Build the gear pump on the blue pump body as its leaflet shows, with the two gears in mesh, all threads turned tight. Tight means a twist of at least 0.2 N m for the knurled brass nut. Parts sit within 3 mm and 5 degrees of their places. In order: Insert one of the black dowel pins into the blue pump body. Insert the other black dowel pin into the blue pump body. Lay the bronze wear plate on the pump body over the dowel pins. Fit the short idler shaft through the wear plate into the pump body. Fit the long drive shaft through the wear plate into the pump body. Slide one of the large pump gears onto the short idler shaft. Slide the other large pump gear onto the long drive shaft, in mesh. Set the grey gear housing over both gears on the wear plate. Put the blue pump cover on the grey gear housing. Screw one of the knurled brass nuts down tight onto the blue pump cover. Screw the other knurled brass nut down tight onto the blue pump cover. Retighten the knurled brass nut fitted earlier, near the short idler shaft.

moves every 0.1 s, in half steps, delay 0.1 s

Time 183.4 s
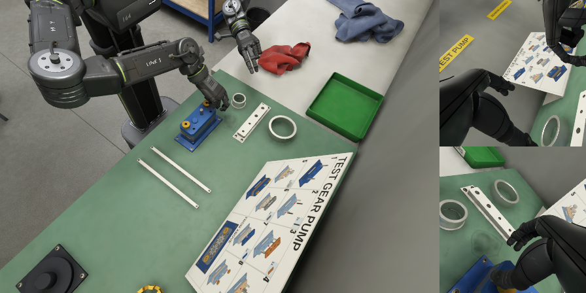C563 R504650366500600500589500454039t519515604i520566605m505567605r492534556l482533550e422589332 L533632390541572444501561579080t513507604i520415606m505414605r491466555l481466549e536582497

R502498476t495506499e494494496
R492496478t496496500e486490496
R486498482t496493501
R480500488t497491501
R474500496t497489501
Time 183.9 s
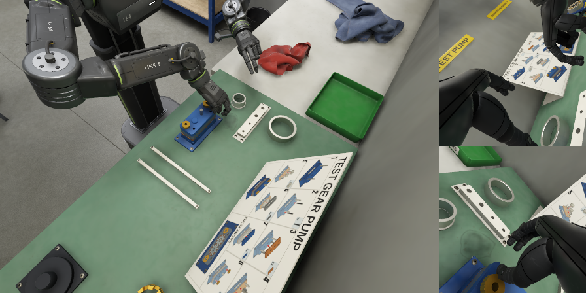C563 R504650361500600500589500454032t515522603i520566605m505567605r492534556l482533550e421588331 L533632389541572444501561579080t513507604i520415606m505414605r491466555l481466549e536582497

R472500504t496487501
R474500514t497484501
R480502524t500482501
R490500530t503484501
R502500530t505490500
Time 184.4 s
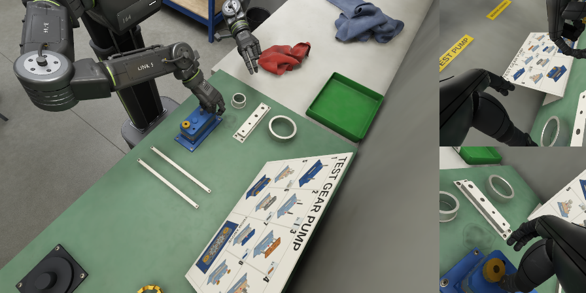C563 R499650362500600500589500454044t507510604i520566605m505567605r492534556l482533550e417588330 L532632389541572444501561579080t513507604i520415606m505414605r491466555l481466549e536582497

R514500524t506496500
R520500514t503504500
R522500506t501507500
R520498496t500509500
R518498488t500512500
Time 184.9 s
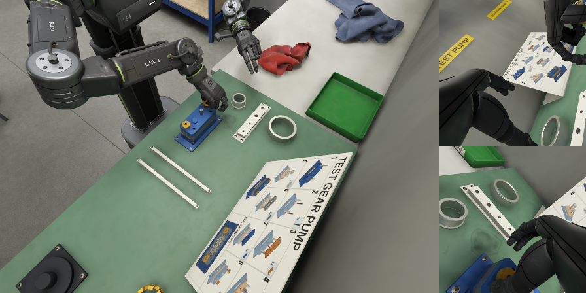C563 R502650366500600500589500454052t513502604i520566605m505567605r492534556l482533550e422589331 L532632389541572444501561579080t513507604i520415606m505414605r491466555l481466549e536582497

R514500480t499514500
R506500474t496516500
R496500472t493516500
R484500474
R476500480t489505499
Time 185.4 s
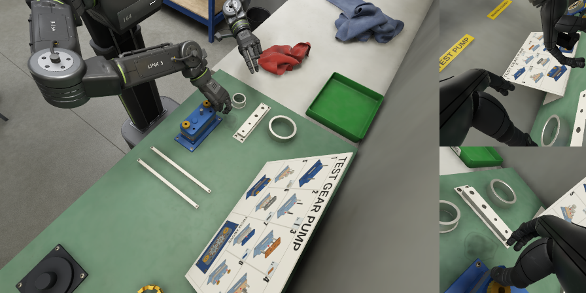C563 R505650362500600500589500454036t519518604i520566605m505567605r492534556l482533550e422589332 L533632390541572444501561579080t513507604i520415606m505414605r491466555l481466549e536582497

R470500492t491499499
R472500504t493494500
R476500514t496491501e490498496
R484500520t499490501e502496502
R492500524t502489501
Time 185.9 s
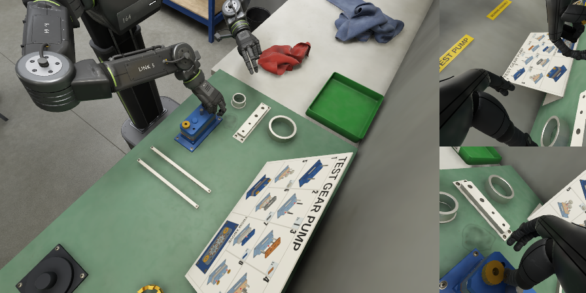C563 R500650361500600500589500454033t506521603i520566605m505567605r492534556l482533550e418589330 L532632389541572444501561579080t513507604i520415606m505414605r491466555l481466549e536582497

R502500526t505489501
R512498526t507491501
R520498520t510495501
R524498512t513500501
R524498500t513505501
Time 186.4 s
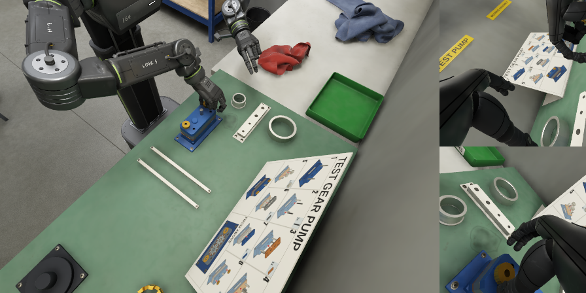C563 R501650365500600500589500454052t506503604i520566605m505567605r492534556l482533550e420589331 L532632389541572444501561579080t513507604i520415606m505414605r491466555l481466549e536582497

R524498490t510510501
R516500480t505512500
R506500476t500513500
R494498474t498512500
R486498476t496509500
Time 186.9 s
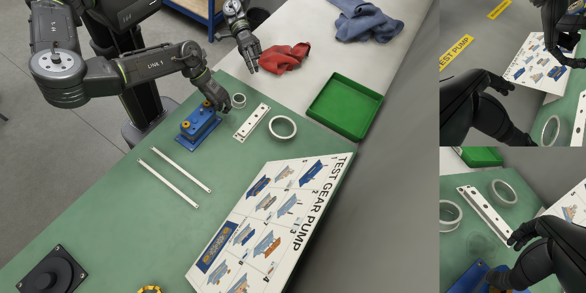C563 R505650363500600500589500454044t523511604i520566605m505567605r492534556l482533550e423589332 L533632390541572444501561579080t513507604i520415606m505414605r491466555l481466549e536582497

R478500482t493505500
R472502490t491499500
R472502502t489494501
R472502510t488489502
R478502520t486483502e502500500
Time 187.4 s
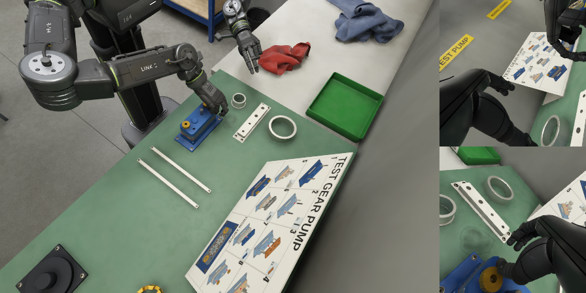C563 R502650361500600500589500454026t518529602i520566605m505567605r492534556l482533550e418589330 L533632389541572444501561579080t513507604i520415606m505414605r491466555l481466549e536582497

R484502526t489478502e508498502
R490502524t494474502e512498504
R496502518t500476501
Rt505485500
Rt507499501
